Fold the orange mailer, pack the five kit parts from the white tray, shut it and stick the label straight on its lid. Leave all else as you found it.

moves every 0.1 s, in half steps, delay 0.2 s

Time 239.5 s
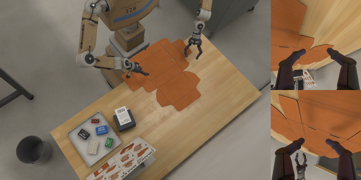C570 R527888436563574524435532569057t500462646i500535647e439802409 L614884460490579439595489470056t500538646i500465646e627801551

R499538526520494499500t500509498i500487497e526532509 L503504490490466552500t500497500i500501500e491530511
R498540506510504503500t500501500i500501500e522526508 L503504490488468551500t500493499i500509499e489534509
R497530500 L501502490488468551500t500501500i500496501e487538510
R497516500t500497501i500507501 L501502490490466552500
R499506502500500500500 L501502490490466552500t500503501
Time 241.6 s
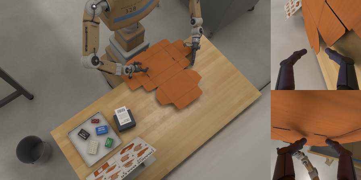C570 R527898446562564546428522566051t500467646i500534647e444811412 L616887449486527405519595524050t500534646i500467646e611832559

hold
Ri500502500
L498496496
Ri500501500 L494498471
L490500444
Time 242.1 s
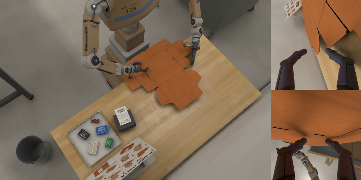C570 R527898446562564546428522566051t500466646i500534647e444811412 L616887448486527405519595524050t500534646i500467646e611832558

L485500432
L485498429500500500500
L486500430
R498498499502502501500 L488500437
R498500499511514509500i500500501 L491498461
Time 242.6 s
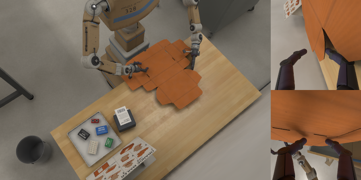C570 R527898446562564546428522566051t500467646i500534646e444811412 L613888431485526405519595523050t500534646i500467646e603833539

R498502499523524517500 L496498489
R499500502527528521500 L499496502
R499500502529530522500i500499500 L496490505498502496500
R497502500530532523500 L484468507491512479500
R494506498529530522500 L468446512484522463500t500499499
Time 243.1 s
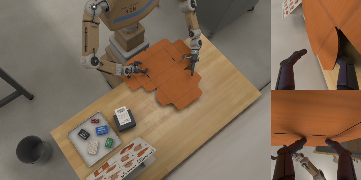C570 R527898446562564546440502580051t500466646i500534647e443812413 L612888425485526405519595523050t500535646i500467646e600832533

R492510501518520516500 L460440519478530458500t500498499
L456448523476534458500t500497499
Rt500496501 L455458527473534458500t500496500
R487516502502500507500 L455464530471532460500
Rt500495502 L457472534473534461500t500495500
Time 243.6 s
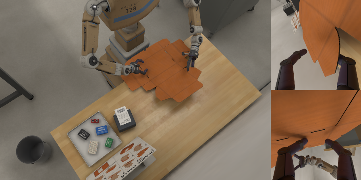C570 R528896446564562545455484588048t500470645i500534647e442813413 L602875430468516407557582495052t500536646i500467646e609828541

Rt500494502 L457476537476534461500
Rt500493502 L462480541476534458500
R487514502 L466488542478534458500t500495499
Rt500493502 L469490545477534456500
L471494546476532458500e521468494
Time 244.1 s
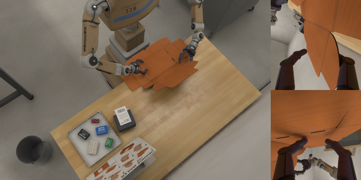C570 R528896446564563545454484587048t500469646i500534647e442813413 L592870440448512416575553461050t500534646i500467646e615823545

Rt500492501 L471500549476534458500t500496500e518470492
L471504549473536461500
Rt500492501 L472508547472536462500t500497500
L474510546469536463500t500498500
Rt500491502 L477514546469538465500
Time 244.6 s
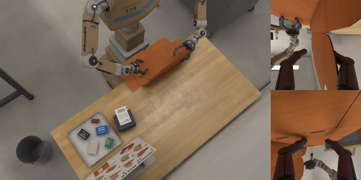C570 R528897446563563545454483587049t500469646i500534647e442813413 L584871454428518433569506428048t500532646i500467646e619816544

Rt500490502 L479516546468538470500t500498500
L478520544462534470500t500498500
L478526541459528470500
Rt500489501 L476534540454522471500
L474538536451516471500t500498499
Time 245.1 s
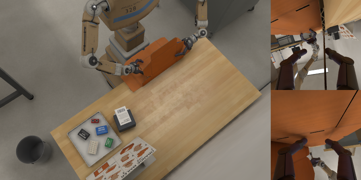C570 R528897446563563545454483587049t500468646i500534647e442813413 L579876466416522450542466416049t500533646i500467646e618815541

L477542533451514471500
Rt500489502 L479542527454512474500
Rt500489502 L487526515472506484500
L495508506491502495500
Rt500488501
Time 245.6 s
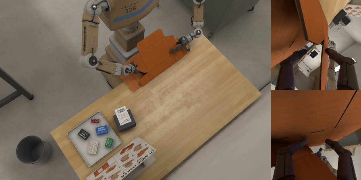C570 R528897446563563545454483587050t500468646i500534647e442813413 L573887474415523452516426435050t500534646i500467646e614822542

Lt500496499
hold
hold
Rt500488502 Lt500495500
hold
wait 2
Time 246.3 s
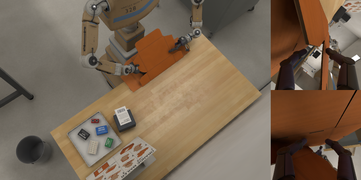C570 R528897446564563545454483587050t500467646i500534647e441813413 L573887474415523452515424437050t500534646i500467646e614822542

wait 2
Lt500495499
L500496497506498502500
L508476488525494514500
L515454476544488525500
L522448466555484531500
L523450461555482531500t500499500
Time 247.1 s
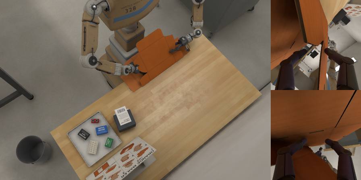C570 R528896446563563545454483587050t500467646i500534647e442813413 L575883472415523452525438426047t500531646i500467646e616819542

L522458459552478532500t500501500
L521466454546470532500
Rt500488501 L519474453539464534500t500502500
L520480452537460534500
L522482450534458537500t500502500
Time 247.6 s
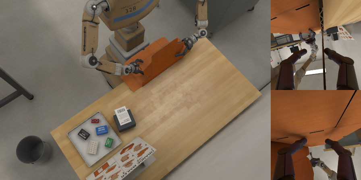C570 R528896446563563545454483587050t500467646i500534647e442813413 L582873458423520440560493420048t500532646i500467646e619815542

L523486451534462537500t500507500i500494500
L538506462537468527500t500520500i500482500
Rt500489502 L552528476539476513500t500526500i500480500
L559546493539488497500t500516500i500485500
L554556504537500484500t500505500
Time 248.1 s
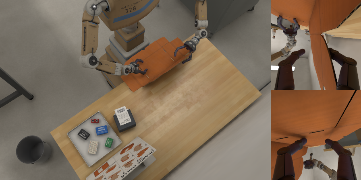C570 R528897446563563545454483587050t500467646i500534647e442813413 L592874448437524427577531444078t500549646i500454647e618817543

L533550520526516467500
L511540533515532452500t500498500
L500536540510540448500
L499536541509540447500
L497536540507540448500
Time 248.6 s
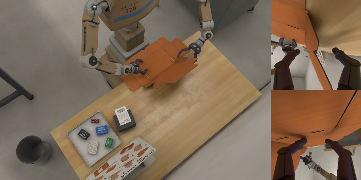C570 R528897446563563545454483587050t500468646i500534647e442813413 L600890456440561448573516434089t500553646i500448647e619808534

Rt500489501 L496534539508538451500
L498520524506524468500e497480479
L498504509
L497498503501502498500
hold
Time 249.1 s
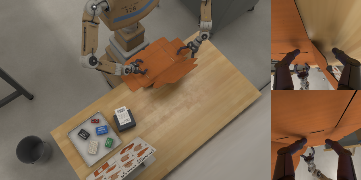C570 R528897446563563545454483587050t500468645i500534647e442813413 L600896463450579463559500420089t500553646i500448647e620800529

L495496503
R493512499 L483492525500498500500e515494526
R494512500 L468484549500494500500e531492553
L460476555e532490561
L455472549501498498500e522486551
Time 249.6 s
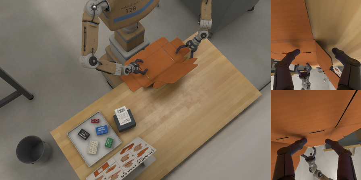C570 R528897446563563545454483587050t500468645i500534647e442813413 L596895468451579462561500421089t500553646i500448647e623798536

Rt500489502 L450468536504498498500e515480531
L442466521505500497500
L435470505505500494500
L434476488505500494500
Rt500490502 L434486472505502494500
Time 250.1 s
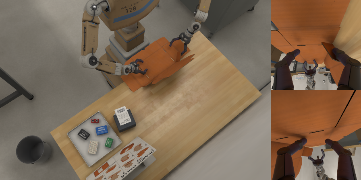C570 R528897446563563545454483587050t500467646i500534647e441813413 L581887476456582464563500422090t500555646i500447647e627793542

L442494463505502494500t500498501
L466498476
L492498493t500504501i500494500
L519502511499500502500t500506500
L540508521496500505500t500506500i500495500
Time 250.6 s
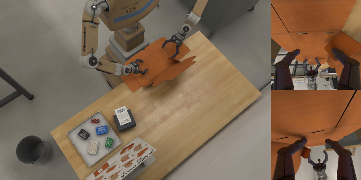C570 R528897446563563545454483587049t500468646i500534647e442813413 L572886470458584467562500422090t500553647i500447647e623793533

L547510525495500506500t500505499
L547512519493500508500t500507499i500496500
L548520496489492519500t500507499i500494500
L548528472484486531500t500504500
L550532461481482534500t500501500
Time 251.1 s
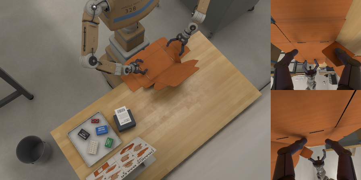C570 R528896446563563545455483587050t500467646i500534647e442813413 L584889473451578461564501423108t500564646i500439647e626797543

L542530457481482531500
L505518460487490518500t500499500
L466506460493496505500
L446500459496498499500
L445498463495498496500t500501500i500498500e485506471
